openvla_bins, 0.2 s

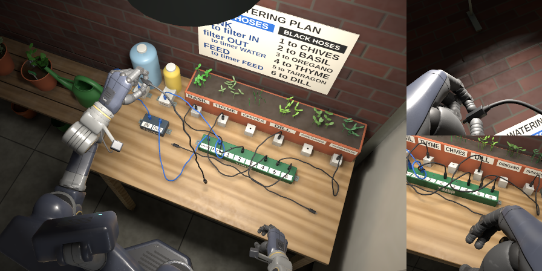R 197 358 1297, -36 21 91, 46 -81 37, 29, tips 15 25 124, 24 69 126, 6 69 125, -10 40 66, -21 39 60. L -148 -152 997, 66 -41 63, -17 73 66, 2, tips 19 -34 106, 19 -56 107, 6 -46 62, -10 -43 56, -22 -42 51. Base. Camera 2372, -2 -42 -91

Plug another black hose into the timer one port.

128 128 128 128 128 128 76 128 128 128 128 128 128 128 128 128 128 128 128 128 128 128 160 138 125 125 133 136 0 126 128 128 128 128 128 128 128 128 128 128 128 128 128 128 128 128 128
